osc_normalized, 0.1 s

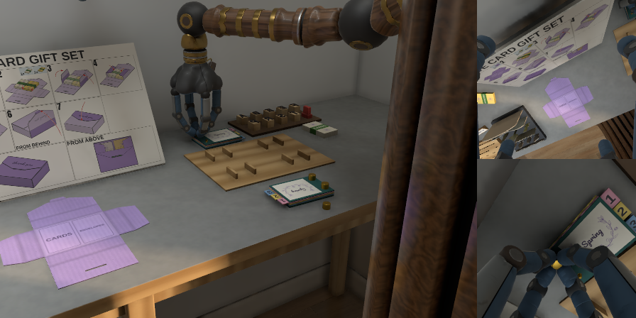R 840 -87 34, 0 0 -100, -100 4 0, 10, tips 0 -14 178, 15 0 178, 0 15 178, -15 0 178. L 773 241 405, 4 -2 -100, 32 -95 3, 195, tips 0 110 179, 110 0 179, 0 -110 179, -110 0 179. Camera -255 396 470, 80 -44 -40, -48 -87 0

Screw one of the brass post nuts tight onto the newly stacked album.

[0.000, 0.000, 0.000, -0.005, -0.003, -0.293, 1.00, 0.000, 0.000, 0.000, 0.000, 0.000, 0.000, 0.000, 0.000, 0.000, 0.000, 0.000, 0.000, 0.000, 0.000, 0.000, 0.000, 0.000, 0.000, -1.00, 0.000, 0.000, 0.000, 0.000, 0.000, 0.000, 0.000, 0.000, 0.000, 0.000, 0.000, 0.000]
